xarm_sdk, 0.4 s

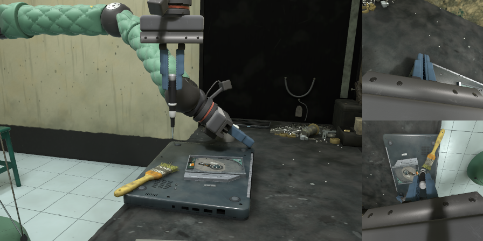R 984 -266 217, 0 1 -100, -97 -26 0, 14. L 1117 -36 43, 79 20 -57, 25 -97 0, 2. Camera 1162 -847 292, -26 94 -24, 96 27 0
right.set_servo_cartesian([983.9, -266.5, 216.8, -179.9, 0.3, -75.1])
right.set_gripper_position(112)
left.set_servo_cartesian([1116.7, -35.5, 43.4, -179.9, -55.0, 14.3])
left.set_gripper_position(15)

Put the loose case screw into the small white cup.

right.set_servo_cartesian([984.0, -266.4, 216.8, -179.9, 0.3, -75.1])
right.set_gripper_position(1)
left.set_servo_cartesian([1118.0, -35.8, 45.8, -179.9, -55.0, 14.3])
left.set_gripper_position(116)
